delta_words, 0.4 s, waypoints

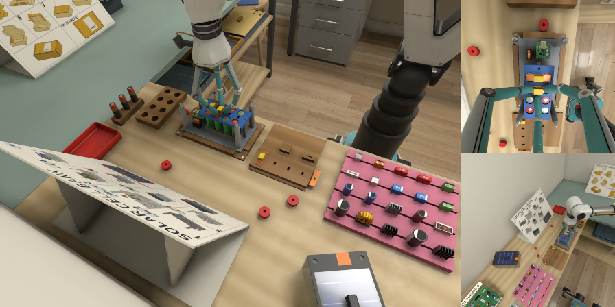R -58 496 527, 4 100 -2, 84 -2 55, 19, tips 0 -18 199, 14 10 199, -11 6 198. Base. Camera 1409, -5 79 61, 100 7 0

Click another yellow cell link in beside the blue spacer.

R right 0 tipaway 0 open 18t500493501i509503501m493505501 B500500500
